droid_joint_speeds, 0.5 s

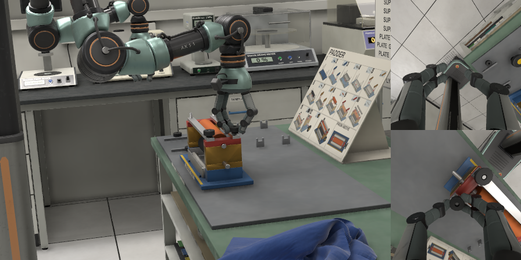R joints 0 20 102 21 -101 -121, 418 -337 973, 0 0 -100, -58 82 0, 17, tips 0 -17 145, 12 17 146, -12 17 146. L joints -5 27 115 28 -107 137, 381 333 1017, 0 0 -100, 59 -81 0, 32, tips 0 25 146, 12 -24 147, -12 -24 147. Torso joints 924. Base. Camera -188 -1747 1332, 33 92 -23, 94 -35 -5

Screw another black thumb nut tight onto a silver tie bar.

[-0.01, 0.01, 0.01, 0.01, 0.00, 2.14, 0.98, 0.000, 0.000, 0.000, 0.000, 0.000, 0.000, 0.000, 0.000, 0.000, 0.00, 0.00, 0.00, 0.00, 0.00, 0.00, 0.74, 0.000, 0.000, 0.000, 0.000, 0.000, 0.000, 0.000, 0.000, 0.000, 0.000, 0.000, 0.000, 0.000]
